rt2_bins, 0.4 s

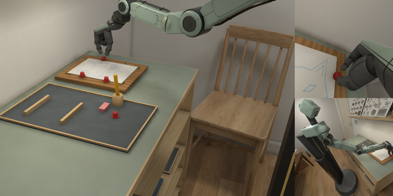R 834 210 67, 0 0 -100, 96 27 0, 7, tips 19 38 148, 21 76 150, 8 52 89, -13 48 79. Camera -499 964 616, 70 -54 -46, -59 -81 6

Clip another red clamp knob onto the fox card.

0 128 128 128 128 128 128 255 129 130 128 129 123 128 128 128 128 128 128 128
